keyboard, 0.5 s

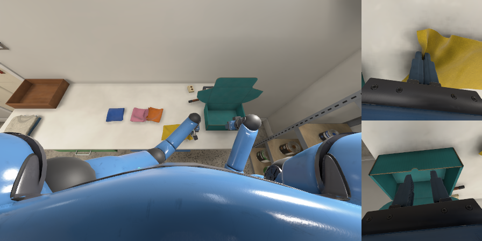R 312 692 313, -1 94 35, -100 3 -8, 35. L 74 859 335, -3 100 0, -100 -3 1, 4. Base. Head 0 63. Camera 872, 0 89 46, 100 0 0

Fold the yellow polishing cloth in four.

L> a2 r11 l2
